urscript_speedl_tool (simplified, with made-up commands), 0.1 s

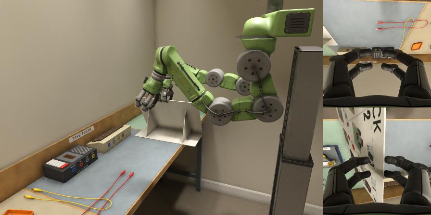R 14 417 1392, -6 99 -14, -41 -16 -90, 29, tips 18 -22 130, 18 23 131, -18 22 130, -18 -23 130. L -84 316 978, -41 90 12, -40 -6 -91, 20, tips 18 18 131, 18 -18 131, -18 -18 131, -18 18 130. Base. Camera 660, -1 31 95, 100 2 0

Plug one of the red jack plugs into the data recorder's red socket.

right: speedl(in_tool([0.018, 0.035, -0.140, 0.01, -0.05, 0.00]), a=5)
right: rq_move(199)
right: set_thumb([0.000, 0.015, -0.006])
right: set_index([0.000, -0.021, -0.005])
right: set_middle([0.000, -0.019, 0.000])
right: set_ring([0.000, 0.016, -0.008])
left: speedl(in_tool([0.000, 0.000, 0.000, 0.00, 0.00, 0.00]), a=5)
left: rq_move(215)
left: set_thumb([0.000, 0.000, 0.000])
left: set_index([0.000, 0.000, 0.000])
left: set_middle([0.000, 0.000, 0.000])
left: set_ring([0.000, 0.000, 0.000])
set_base([0.000, 0.000, 0.00])
